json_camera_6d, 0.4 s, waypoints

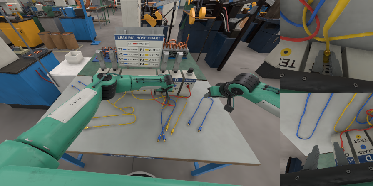R 415 18 608, 3 25 97, -100 -5 5, 35. L 175 -9 827, 3 28 96, -100 -4 5, 14. Base. Camera 1461, 0 -70 -71
{"right": {"position": [0.415, 0.018, 0.608], "rotation": [-0.060, 0.968, -0.243, -0.998, -0.050, 0.048], "gripper": 0.035}, "left": {"position": [0.175, -0.009, 0.827], "rotation": [-0.055, 0.958, -0.282, -0.998, -0.043, 0.048], "gripper": 0.014}, "base": [0.000, 0.000, 0.000]}

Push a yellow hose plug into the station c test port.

{"right": {"position": [0.415, 0.018, 0.608], "rotation": [-0.059, 0.968, -0.243, -0.998, -0.049, 0.049], "gripper": 0.035}, "left": {"position": [0.176, -0.009, 0.827], "rotation": [-0.054, 0.957, -0.284, -0.998, -0.043, 0.045], "gripper": 0.031}, "base": [0.000, 0.000, 0.000]}
